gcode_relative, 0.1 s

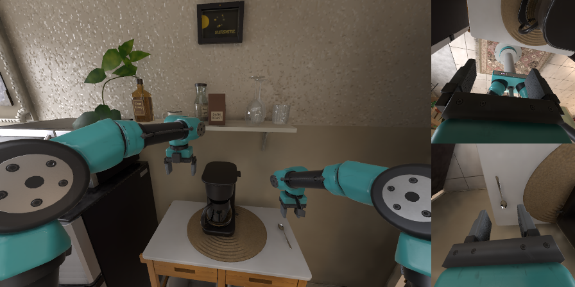R 625 -273 1040, 0 -2 -100, -8 100 -2, 52. L 581 210 1253, 0 0 -100, 0 -100 0, 94. Camera 63 10 1546, 95 10 -31, 11 -99 0

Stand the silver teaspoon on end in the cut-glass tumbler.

T1 G91 G1 X-2.2 Y-6.4 Z-22.7 A0.3 B0.1 C0.4 S45.6
T2 G91 G1 X0.0 Y0.1 Z0.0
